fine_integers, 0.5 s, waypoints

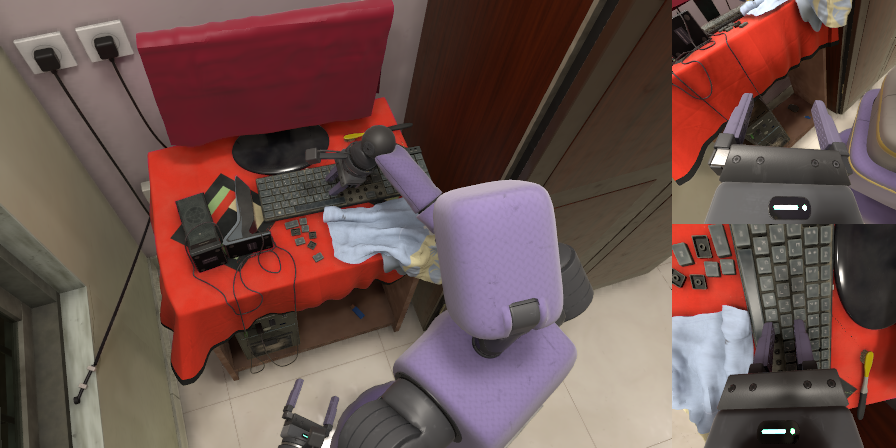R 504 -163 792, 34 32 -88, 87 -47 16, 23. L 212 141 718, 50 -85 -13, -81 -41 -42, 68. Camera 49 264 1786, 34 -33 -88, -67 -74 2
50354,-16260,79157,-25102,-15620,-7178,2252,21224,14145,71773,15565,-14227,17665,6800

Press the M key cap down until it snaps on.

50663,-16387,77830,-25150,-15787,-7892,2252,21185,14148,71790,15580,-14223,17647,6800
